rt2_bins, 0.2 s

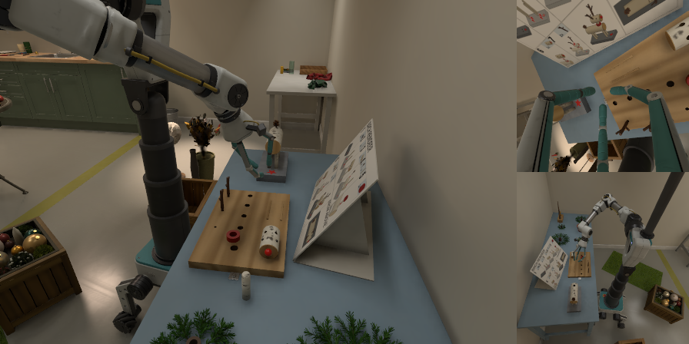R 439 -126 142, 25 45 -86, -72 -51 -48, 32, tips 0 -23 200, 19 11 200, -19 11 200. Base. Camera 649 -829 511, -26 85 -46, 95 30 1

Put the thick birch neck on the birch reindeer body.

0 135 91 122 115 140 112 209 128 128 128 128 128 128 128 128 128 128 128 128
